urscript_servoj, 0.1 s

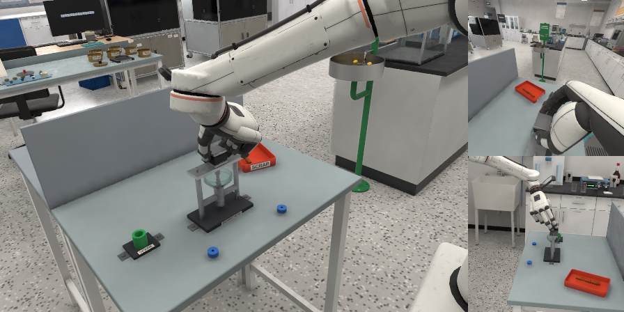R joints -25 18 96 -74 89 127, 667 72 185, 49 -9 -87, -18 -98 0, 36, tips 21 37 177, 34 93 178, 9 94 178, -14 61 79, -31 59 72. Torso joints 474. Base. Camera 136 623 574, 58 -67 -47, -77 -63 -5
servoj([-0.4382, 0.3200, 1.6780, -1.2968, 1.5538, 2.2139])
rq_move(188)
set_thumb([0.021, 0.037, 0.177])
set_index([0.034, 0.093, 0.178])
set_middle([0.009, 0.094, 0.178])
set_ring([-0.014, 0.061, 0.079])
set_little([-0.031, 0.059, 0.072])
set_torso([0.474])
set_base([0.000, 0.000, 0.0000])

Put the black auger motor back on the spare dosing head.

servoj([-0.4377, 0.3240, 1.6860, -1.2946, 1.5426, 2.2270])
rq_move(216)
set_thumb([0.025, 0.069, 0.167])
set_index([0.031, 0.076, 0.173])
set_middle([0.008, 0.081, 0.172])
set_ring([-0.015, 0.061, 0.079])
set_little([-0.030, 0.059, 0.073])
set_base([0.000, 0.000, 0.0002])
